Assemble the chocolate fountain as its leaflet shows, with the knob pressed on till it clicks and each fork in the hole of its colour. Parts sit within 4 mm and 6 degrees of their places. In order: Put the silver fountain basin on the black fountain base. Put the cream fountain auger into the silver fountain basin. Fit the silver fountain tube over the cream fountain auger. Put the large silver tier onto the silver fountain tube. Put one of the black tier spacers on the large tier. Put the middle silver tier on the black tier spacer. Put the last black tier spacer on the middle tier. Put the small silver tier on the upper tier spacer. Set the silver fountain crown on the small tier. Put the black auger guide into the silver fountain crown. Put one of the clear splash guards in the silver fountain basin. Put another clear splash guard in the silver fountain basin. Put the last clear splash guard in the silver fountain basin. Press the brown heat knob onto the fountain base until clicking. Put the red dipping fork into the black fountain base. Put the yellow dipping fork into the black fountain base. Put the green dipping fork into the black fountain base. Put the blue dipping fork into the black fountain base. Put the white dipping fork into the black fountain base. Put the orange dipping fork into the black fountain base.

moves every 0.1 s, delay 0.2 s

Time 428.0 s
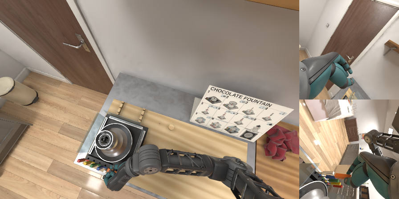C568 R459654226431569522462491408002t516533624i516557625m507545565r490542557e583642228 L378601234577534554557500418014t515468624i521439625m504439625r487439622e425619144 E500568

R499518496
R499509499
hold
hold
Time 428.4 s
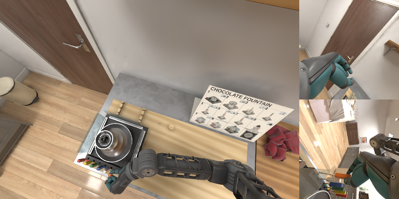C568 R458664222429567519467492406002t516533625i516557625m507545565r490542557e585642226 L378601235577534554557500418014t515468624i521439625m504439625r487439622e425619144 E500568

hold
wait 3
R500500501501500499500
R499501501502501498500
R498501500503502496500
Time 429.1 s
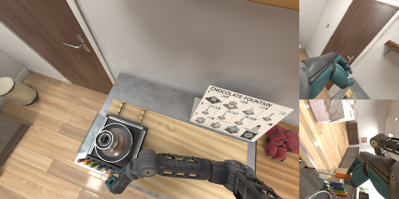C568 R458664222429567519466492406002t516533625i516557625m507545565r490542557e585642225 L378601234577534554557500418014t515468624i521439625m504439625r487439622e425619144 E500568

R498502499504502494500
R498503499504502495500
R499503499
hold
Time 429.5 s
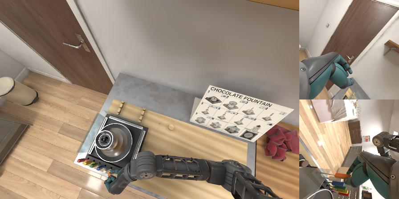C568 R457665222433570524464498407002t516533625i516557625m507545565r490542557e583643225 L378601234577534554557500418014t515468624i521439625m504439625r487439622e425619144 E500568

hold
hold
hold
hold
hold
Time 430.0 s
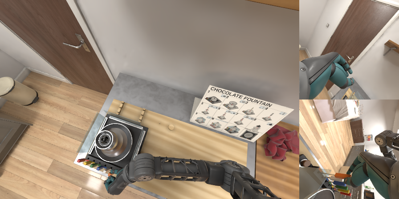C568 R457666222435571526463500407002t516533625i516557625m507545565r490542557e582643225 L378601234577534554557500418014t515468624i521439625m504439625r487439622e425619144 E500568

hold
R500501500
hold
R499502500
R499502500
R500502500
R500503500
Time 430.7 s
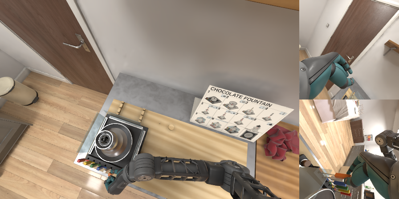C568 R457667222435571526463500407002t516533625i516557625m507545565r490542557e582643225 L378601234577534554557500418014t515468624i521439625m504439625r487439622e425619144 E500568

R500504500
R500503500
R500502500
hold
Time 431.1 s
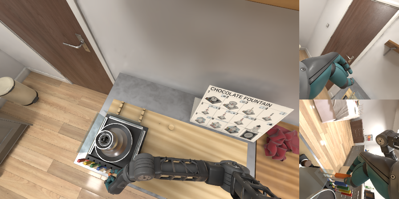C568 R457668222435571526463500407002t516533625i516557625m507545565r490542557e582643225 L378601234577534554557500418014t515468624i521439625m504439625r487439622e425619144 E500568

R500500500
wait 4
R500502500500499500500
R501504500500498500500
R500508499
R500512499501499500500
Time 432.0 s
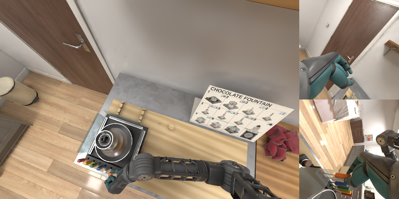C568 R457669222434571525464500407002t516533625i516557625m507545565r490542557e582643225 L378601234577534554557500418014t515468624i521439625m504439625r487439622e425619144 E500568

R499514497501499500500
R499514497
R499511497
R499508499e499501495
